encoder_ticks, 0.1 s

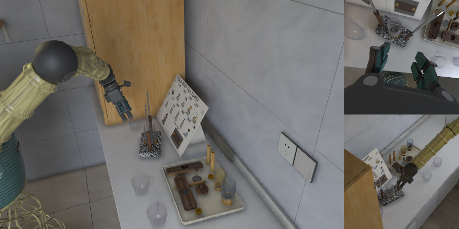R joints 134 13 55 111 106 61 91, 674 74 1037, 31 -8 -95, -11 -99 4, 65. Torso joints 592. Camera 519 -1140 1775, 26 81 -53, 94 -33 -4
3568,2195,2679,3308,3254,2739,3082,65,592

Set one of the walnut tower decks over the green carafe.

3581,2228,2672,3360,3278,2760,3071,61,591
